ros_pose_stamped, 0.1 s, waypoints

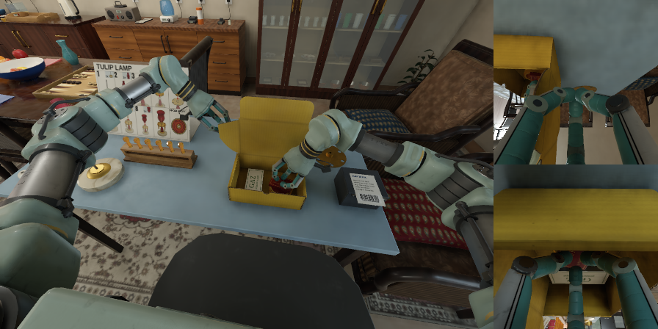R 499 -44 51, 1 35 -94, -87 46 16, 13, tips 0 -14 145, 12 8 146, -13 8 147. L 619 174 154, 5 -64 -77, 84 44 -32, 0, tips 0 7 146, 6 -4 147, -7 -4 147. Base. Head 9 47. Camera 104 13 544, 66 11 -74, 16 -99 0
right_pose: {position: {x: 0.4986, y: -0.0444, z: 0.0511}, orientation: {x: -0.497, y: 0.849, z: 0.151, w: 0.094}}
right_gripper: {position: 0.0129}
right_thumb: {thumb_x: 0.0000, thumb_y: -0.0136, thumb_z: 0.1453}
right_index: {index_x: 0.0119, index_y: 0.0083, index_z: 0.1457}
right_middle: {middle_x: -0.0132, middle_y: 0.0077, middle_z: 0.1466}
left_pose: {position: {x: 0.6193, y: 0.1740, z: 0.1544}, orientation: {x: 0.442, y: 0.829, z: -0.290, w: 0.182}}
left_gripper: {position: 0.0000}
left_thumb: {thumb_x: 0.0000, thumb_y: 0.0070, thumb_z: 0.1462}
left_index: {index_x: 0.0064, index_y: -0.0043, index_z: 0.1472}
left_middle: {middle_x: -0.0071, middle_y: -0.0040, middle_z: 0.1465}
base: {forward: 0.0000, left: 0.0000, turn_left: 0.000}
head: {pan: 0.159, tilt: 0.828}

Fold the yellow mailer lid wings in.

right_pose: {position: {x: 0.4962, y: -0.0447, z: 0.0439}, orientation: {x: -0.496, y: 0.850, z: 0.152, w: 0.089}}
right_gripper: {position: 0.0183}
right_thumb: {thumb_x: 0.0000, thumb_y: -0.0186, thumb_z: 0.1482}
right_index: {index_x: 0.0159, index_y: 0.0074, index_z: 0.1476}
right_middle: {middle_x: -0.0135, middle_y: 0.0080, middle_z: 0.1468}
left_pose: {position: {x: 0.5601, y: 0.1737, z: 0.1544}, orientation: {x: 0.445, y: 0.827, z: -0.290, w: 0.181}}
left_thumb: {thumb_x: 0.0000, thumb_y: 0.0020, thumb_z: 0.1444}
left_index: {index_x: 0.0012, index_y: -0.0023, index_z: 0.1445}
left_middle: {middle_x: -0.0031, middle_y: -0.0016, middle_z: 0.1447}
head: {pan: 0.147, tilt: 0.824}
